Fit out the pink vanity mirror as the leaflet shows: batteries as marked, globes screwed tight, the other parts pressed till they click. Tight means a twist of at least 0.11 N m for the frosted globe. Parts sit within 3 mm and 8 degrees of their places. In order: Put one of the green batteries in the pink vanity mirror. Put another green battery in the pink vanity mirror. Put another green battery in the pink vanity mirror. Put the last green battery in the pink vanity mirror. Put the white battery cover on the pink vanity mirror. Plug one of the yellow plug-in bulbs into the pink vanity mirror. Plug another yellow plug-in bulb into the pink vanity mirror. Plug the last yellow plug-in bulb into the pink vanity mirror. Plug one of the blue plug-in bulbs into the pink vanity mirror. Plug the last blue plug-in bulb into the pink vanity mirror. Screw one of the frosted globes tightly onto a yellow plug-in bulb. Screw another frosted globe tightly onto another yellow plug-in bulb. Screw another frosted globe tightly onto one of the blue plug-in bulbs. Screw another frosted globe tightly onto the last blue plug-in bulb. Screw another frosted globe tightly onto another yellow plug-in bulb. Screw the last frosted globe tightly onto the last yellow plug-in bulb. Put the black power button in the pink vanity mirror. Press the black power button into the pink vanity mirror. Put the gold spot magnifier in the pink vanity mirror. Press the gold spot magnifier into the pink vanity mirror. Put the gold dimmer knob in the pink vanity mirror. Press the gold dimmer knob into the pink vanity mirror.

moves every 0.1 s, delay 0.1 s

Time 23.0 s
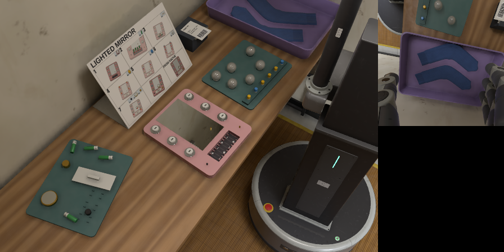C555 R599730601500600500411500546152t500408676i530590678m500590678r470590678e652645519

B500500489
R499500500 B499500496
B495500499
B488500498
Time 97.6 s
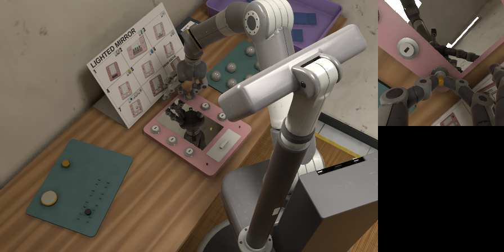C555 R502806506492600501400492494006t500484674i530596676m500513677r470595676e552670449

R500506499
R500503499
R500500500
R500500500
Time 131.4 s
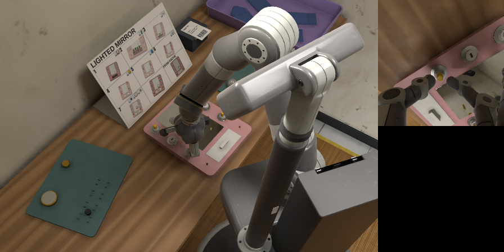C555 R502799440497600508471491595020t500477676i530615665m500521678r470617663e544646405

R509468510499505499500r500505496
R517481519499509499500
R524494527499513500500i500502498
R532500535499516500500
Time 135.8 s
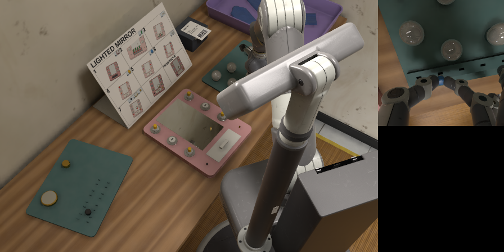C555 R570802514505600504580494560006t500484675i530606671m500514677r470604673e559663444

R489459495
R479475492
R470492488
R460500484
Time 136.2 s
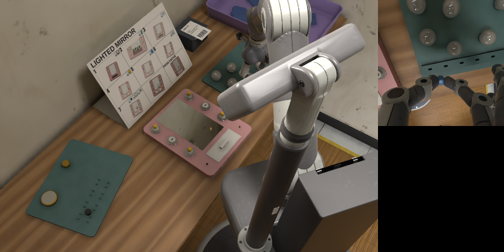C555 R563788511505600504580494560006t500484675i530600675m500514677r470603673e559655434

R454501482
R453500481500499500500
R453500481
R452500481
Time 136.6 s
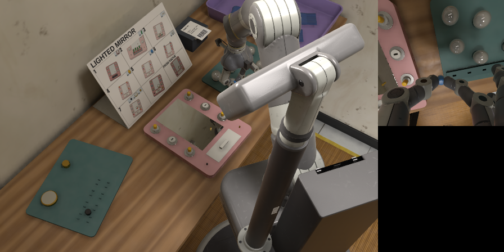C555 R540788502505600504580493560006t500484675i530600675m500514677r470603673e549653427

R453500481
R459500483499499501500
R467500486
R476504490
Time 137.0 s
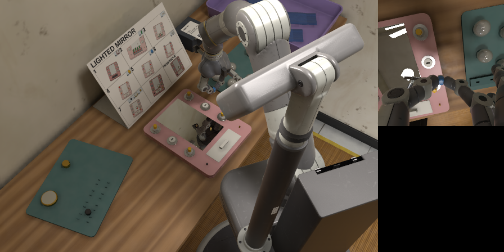C555 R524788495505600503579494561006t500484675i530600675m500514677r470603673e544653423

R484507494
R493505497
hold
hold
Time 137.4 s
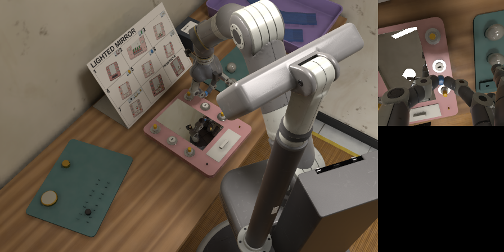C555 R518790493505600503579494561006t500484675i530600675m500514677r470603673e541654423

hold
R499506501500500499500
R499512500
R499520500501499498500
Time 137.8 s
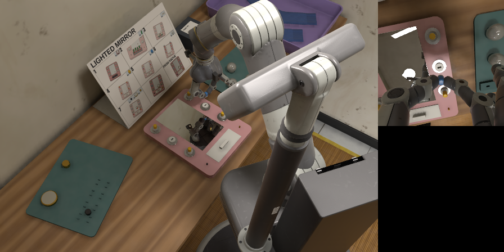C555 R518792493506600503579494561006t500484675i530600675m500514677r470603673e540654423

R500525500
R500522500500500499500
R500514500
R500509500
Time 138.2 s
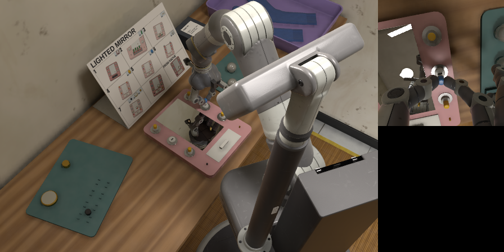C555 R518802493508600503579492561006t500484675i530600675m500514677r470603673e536659428

R500507500
R500506500
R500504500
R500506500
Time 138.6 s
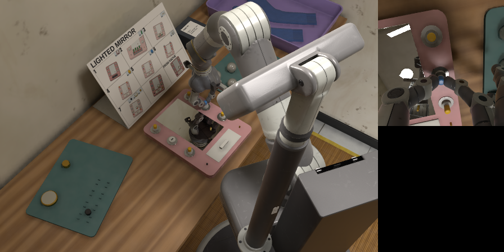C555 R518804493508600503579492561006t500484675i530600675m500514677r470603673e535661429

R500507500
R500508500
R500512500
R500513500
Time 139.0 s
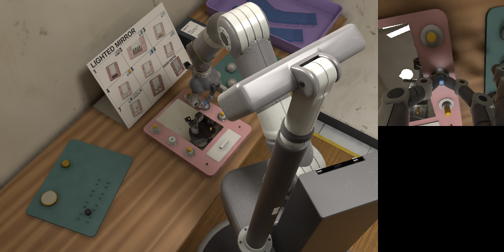C555 R518805493507600504579492561006t500485674i530600675m500514677r470603673e534661430

R500514500
hold
hold
R501509500
R501505500
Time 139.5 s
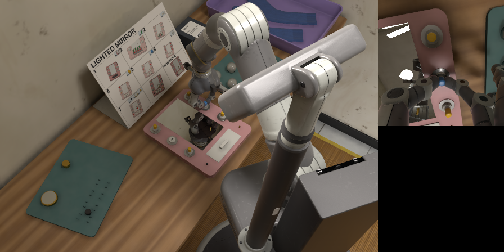C555 R518806493507600504579492561006t500486674i530600675m500515677r470603673e534662430

R501502500
R500499500
hold
R500500501
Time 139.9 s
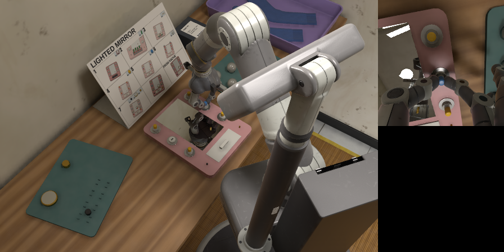C555 R518805493508600504579492561006t500485674i530600675m500514677r470603673e534661430

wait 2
Rt500511495m500482492r500503498
R500499500t500501500m500499500r500501500
Rt500498500m500501500
Rt500497500m500502500
Rt500497499m500503499
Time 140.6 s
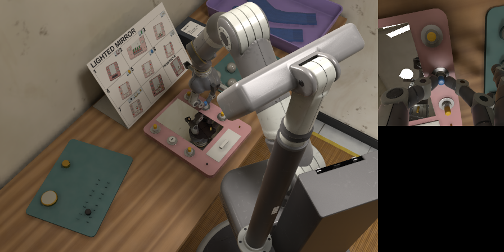C555 R518805493508600504579492561011t500482675i530600675m500517678r470603673e534661430

Rt500497500i500502499m500504500
Rt500497500i500503498r500502499
R500500500t500497501i500514492r500512492
R500497500t500497501i500514491m500502500
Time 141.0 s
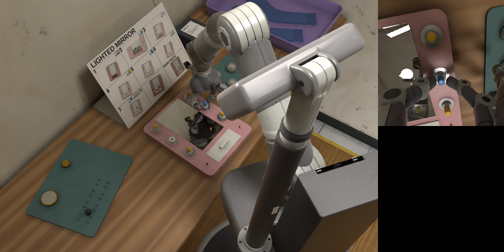C555 R518805493507600504579492561017t500480675i530602674m500520678r470605672e534661430

R500492500i500513491r500515488
R500481500i500506495
R501471501i500507494r500509492
R506466504500502500500t500499500
